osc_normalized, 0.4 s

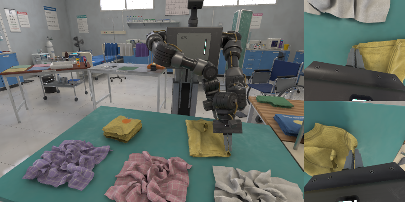R 465 113 832, 15 28 -95, -2 96 28, 5. L 688 94 815, 24 13 -96, -28 -94 -20, 2. Base. Camera 1311 -198 1277, -93 -6 -37, -6 100 0

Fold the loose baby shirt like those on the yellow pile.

[0.001, -0.150, 0.014, 0.205, 0.017, 0.018, 1.00, 0.000, -0.099, 0.005, 0.273, -0.003, 0.058, 1.00, 0.000, 0.000, 0.000]
